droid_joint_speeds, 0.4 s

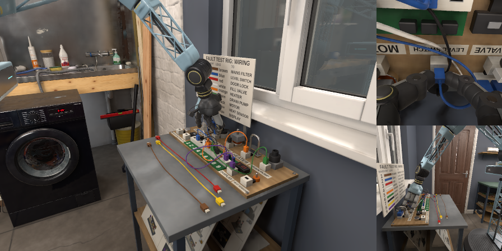R joints -26 66 -30 90 -101 -26 33, 871 97 59, 34 8 -94, -5 100 7, 9, tips 0 -17 174, 30 95 176, 0 15 177, -30 95 176. Torso joints 650. Base. Camera 354 -707 447, 40 84 -36, 90 -44 -2

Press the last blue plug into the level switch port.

[-0.01, -0.03, -0.02, 0.02, -0.02, -0.02, 0.02, 1.00, 0.000, -0.024, 0.013, 0.000, 0.018, -0.008, 0.000, 0.035, 0.021, 0.000, 0.017, -0.009, 0.000, 0.000, 0.000, 0.000]
